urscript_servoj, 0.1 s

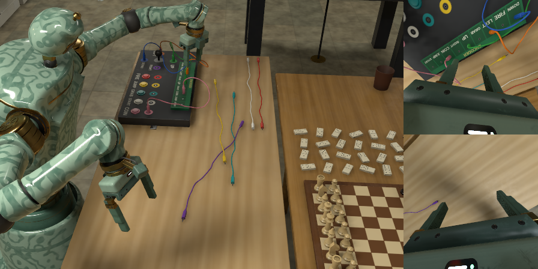R joints 134 82 -87 115 -137 128 -173, 489 -443 993, 32 -13 -94, -38 -92 -1, 110. L joints 111 64 -76 87 148 -146 39, 543 438 920, -8 6 -100, 67 74 -1, 53. Torso joints 156. Base. Camera 692 -1248 1840, -5 80 -60, 100 7 1
servoj([2.3318, 1.4361, -1.5122, 2.0020, -2.3951, 2.2375, -3.0147]) # right
rq_move(0) # right
servoj([1.9340, 1.1164, -1.3249, 1.5243, 2.5758, -2.5489, 0.6857]) # left
rq_move(131) # left
set_torso([0.156])
set_base([0.000, 0.000, 0.0000])

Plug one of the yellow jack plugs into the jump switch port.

servoj([2.3331, 1.4356, -1.5113, 2.0006, -2.3949, 2.2400, -3.0170]) # right
servoj([2.0681, 0.9647, -1.5617, 1.2954, 2.5683, -2.6572, 0.5091]) # left
set_base([0.000, 0.000, 0.0002])
